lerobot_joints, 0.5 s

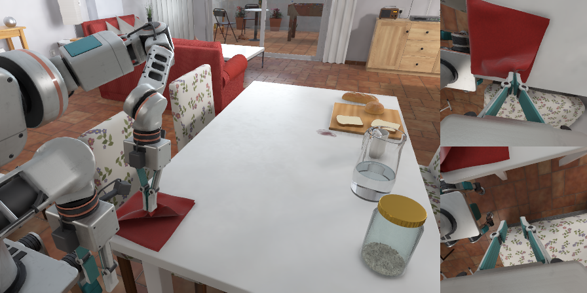R joints 102 10 -86 97 -130 115 -41, 513 14 835, -1 0 -100, 100 0 -1, 36. L joints -50 127 61 125 124 -79 -2, 477 233 836, 0 -15 -99, 100 -1 0, 2. Torso joints 178. Camera 876 -242 1341, -34 80 -49, 92 38 -1
{"right_j1.pos": 101.8, "right_j2.pos": 9.6, "right_j3.pos": -86.1, "right_j4.pos": 96.6, "right_j5.pos": -129.7, "right_j6.pos": 115.1, "right_j7.pos": -41.2, "right_grip.pos": 25, "left_j1.pos": -50.2, "left_j2.pos": 127.3, "left_j3.pos": 60.7, "left_j4.pos": 125.5, "left_j5.pos": 123.7, "left_j6.pos": -78.6, "left_j7.pos": -1.8, "left_grip.pos": 1, "t1.pos": 177.9}

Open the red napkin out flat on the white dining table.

{"right_j1.pos": 100.5, "right_j2.pos": -7.2, "right_j3.pos": -88.1, "right_j4.pos": 80.8, "right_j5.pos": -130.2, "right_j6.pos": 112.3, "right_j7.pos": -38.9, "right_grip.pos": 25, "left_j1.pos": -46.2, "left_j2.pos": 105.2, "left_j3.pos": 59.3, "left_j4.pos": 126.7, "left_j5.pos": 133.8, "left_j6.pos": -79.6, "left_j7.pos": -22.0, "left_grip.pos": 0, "t1.pos": 178.7}
